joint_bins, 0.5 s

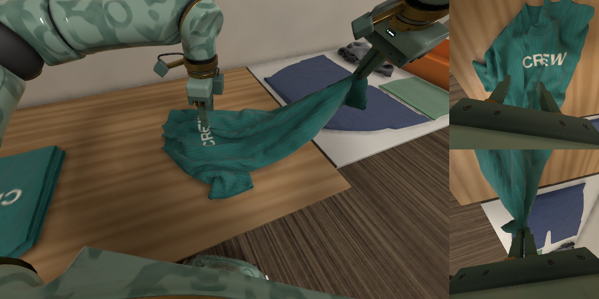R joints 135 43 -106 96 -121 104 -103, 596 -259 258, 35 -13 -93, 81 53 24, 4. L joints 115 29 -94 100 -115 110 125, 507 107 156, 0 0 -100, 100 0 0, 54. Torso joints 224. Base. Head 9 54. Camera 190 11 447, 58 9 -81, 15 -99 0

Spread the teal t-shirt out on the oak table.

135 143 124 145 123 135 137 0 128 128 128 128 128 128 128 126 128 130 115 141 128 128
